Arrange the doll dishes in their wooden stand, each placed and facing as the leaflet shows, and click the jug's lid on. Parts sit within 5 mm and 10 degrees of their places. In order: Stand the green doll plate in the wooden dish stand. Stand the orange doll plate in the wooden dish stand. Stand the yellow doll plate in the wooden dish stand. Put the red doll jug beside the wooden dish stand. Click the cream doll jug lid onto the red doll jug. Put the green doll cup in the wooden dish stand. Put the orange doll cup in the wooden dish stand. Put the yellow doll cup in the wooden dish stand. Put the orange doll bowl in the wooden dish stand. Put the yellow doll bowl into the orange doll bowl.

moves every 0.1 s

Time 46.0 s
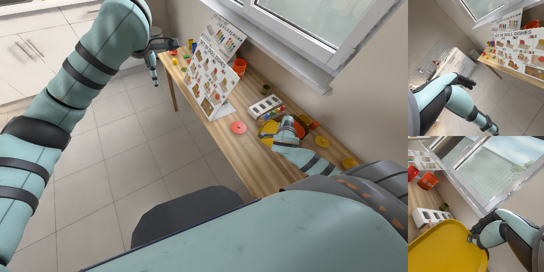C559 R592633344530584545547446570000t513534604i517542604m503541603e612599248 L462574351500600500532500405081t513510603i518411604m503411605e418564287

R517487503513519488500e476523505
R517487504512519487500e476522509
R517487504511519487500
R517489505509518486500
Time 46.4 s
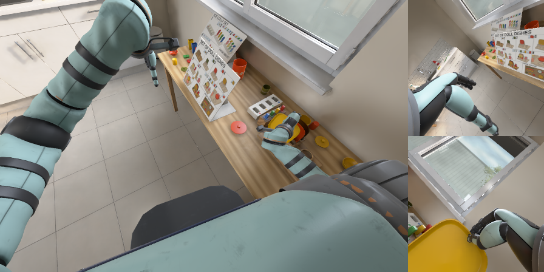C559 R600628346554570547552429547000t513534604i517542604m503541603e602608251 L462574351500600500532500405081t513510603i518411604m503411605e418564287

R516493505508516486500
R512500503506512490500t504534479i498477485
R507505501504508493500
R503504500502505496500
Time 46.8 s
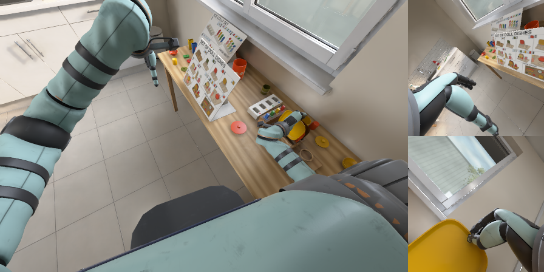C559 R607627348575553540546415527000t513534604i517542604m503541603e595613256 L462574351500600500532500405081t513510603i518411604m503411605e418564287

hold
R500498499
R500498499
hold
hold
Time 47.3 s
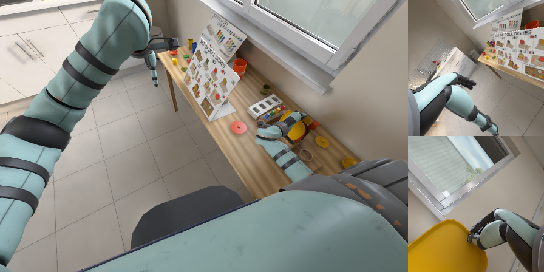C559 R608627348576552539545415526000t513534604i517542604m503541603e594613257 L462574351500600500532500405081t513510603i518411604m503411605e418564287

R503498501497497502500
R506499502494494504500
R506501501495495503500
R504504500497497502500
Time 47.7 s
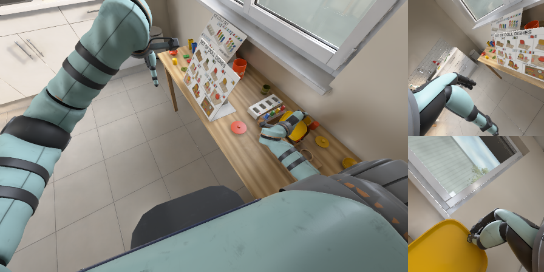C559 R610628349572558540547418534000t513534604i517542604m503541603e598610256 L462574351500600500532500405081t513510603i518411604m503411605e418564287

R501506500
R499509499e501499502
R499513498
R499515498
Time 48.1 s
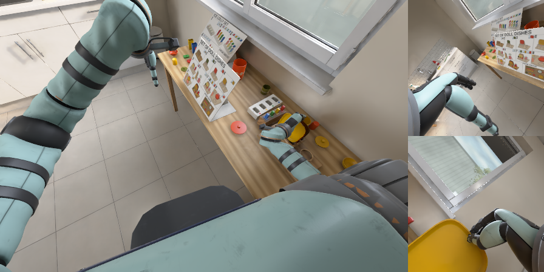C559 R610633350571559540547419536000t513534604i517542604m503541603e598610256 L462574351500600500532500405081t513510603i518411604m503411605e418564287

R499516498
R499516498
R499513499
R499509499
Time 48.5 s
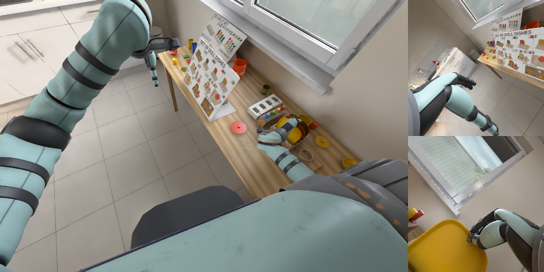C559 R610641349571558540547419536000t513534604i517542604m503541603e596612257 L462574351500600500532500405081t513510603i518411604m503411605e418564287

R499504499
hold
Rt503533479i498477484
R499498498500499500500
